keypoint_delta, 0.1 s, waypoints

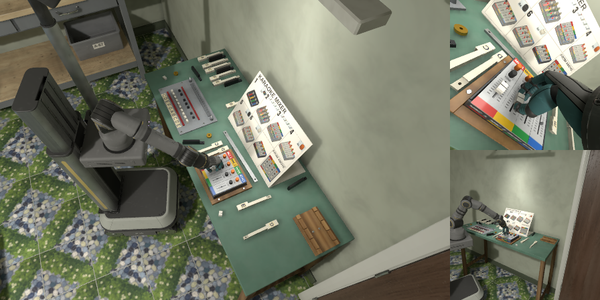R -36 1181 609, -2 100 -4, 92 3 39, 16, tips 13 24 104, 20 55 105, 5 51 105. Base. Camera 1247, 1 86 51, 100 -1 0

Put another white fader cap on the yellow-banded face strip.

R500500500496499499504499502t500499500i500502500m500503500 B500501500
